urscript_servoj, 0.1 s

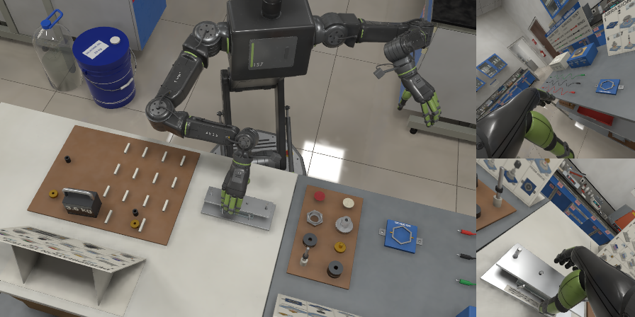R joints 75 37 -80 103 41 -93 86, 538 -166 79, -2 -3 -100, 92 -40 0, 83, tips 15 -4 124, 21 93 126, 5 97 125, -12 95 122, -27 92 108. L joints 13 84 16 133 55 -96 63, 400 422 270, 22 13 -97, -83 -49 -26, 96, tips 15 12 123, 21 -106 124, 4 -106 125, -13 -107 122, -28 -104 102. Torso joints 422. Base. Camera 1328 -296 1510, -55 8 -83, 13 99 2
servoj([1.3061, 0.6375, -1.4039, 1.8025, 0.7214, -1.6275, 1.5017]) # right
rq_move(33) # right
set_thumb([0.015, -0.004, 0.124]) # right
set_index([0.021, 0.093, 0.126]) # right
set_middle([0.005, 0.097, 0.125]) # right
set_ring([-0.012, 0.095, 0.122]) # right
set_little([-0.027, 0.092, 0.108]) # right
servoj([0.2201, 1.4620, 0.2718, 2.3277, 0.9631, -1.6690, 1.1007]) # left
rq_move(0) # left
set_thumb([0.015, 0.012, 0.123]) # left
set_index([0.021, -0.106, 0.124]) # left
set_middle([0.004, -0.106, 0.125]) # left
set_ring([-0.013, -0.107, 0.122]) # left
set_little([-0.028, -0.104, 0.102]) # left
set_torso([0.422])
set_base([0.000, 0.000, 0.0000])

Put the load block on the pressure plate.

servoj([1.3610, 0.6895, -1.3767, 1.8395, 0.7854, -1.6514, 1.4566]) # right
rq_move(85) # right
set_thumb([0.015, 0.008, 0.124]) # right
set_index([0.021, 0.082, 0.126]) # right
set_middle([0.004, 0.085, 0.125]) # right
set_ring([-0.012, 0.083, 0.122]) # right
set_little([-0.027, 0.079, 0.109]) # right
servoj([0.2198, 1.4614, 0.2724, 2.3297, 0.9624, -1.6702, 1.1019]) # left
set_base([0.000, 0.000, 0.0001])
